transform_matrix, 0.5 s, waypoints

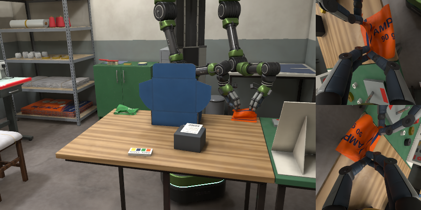R 542 74 866, 52 34 -79, 79 17 59, 0, tips 0 -2 145, 12 2 147, -12 4 147. L 583 159 865, 17 -59 -79, -49 64 -59, 0, tips 0 6 146, 12 -5 148, -12 -4 147. Base. Camera 1889 -639 1344, -94 18 -30, 20 98 -2
right matrix: -0.331 0.788 0.520 0.542 0.927 0.168 0.336 0.074 0.178 0.593 -0.785 0.866; gripper: 0.000; thumb: 0.000 -0.002 0.145; index: 0.012 0.002 0.147; middle: -0.012 0.004 0.147
left matrix: -0.853 -0.492 0.173 0.583 -0.490 0.643 -0.589 0.159 0.178 -0.587 -0.790 0.865; gripper: 0.000; thumb: 0.000 0.006 0.146; index: 0.012 -0.005 0.148; middle: -0.012 -0.004 0.147
base: 0.000 0.000 0.000

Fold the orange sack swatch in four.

right matrix: -0.331 0.788 0.519 0.545 0.927 0.167 0.336 0.070 0.178 0.592 -0.786 0.860; thumb: 0.000 0.012 0.138; index: 0.012 -0.010 0.142; middle: -0.012 -0.006 0.142
left matrix: -0.853 -0.492 0.173 0.589 -0.490 0.643 -0.588 0.159 0.178 -0.587 -0.790 0.859; thumb: 0.000 -0.002 0.143; index: 0.012 0.005 0.144; middle: -0.012 0.002 0.144
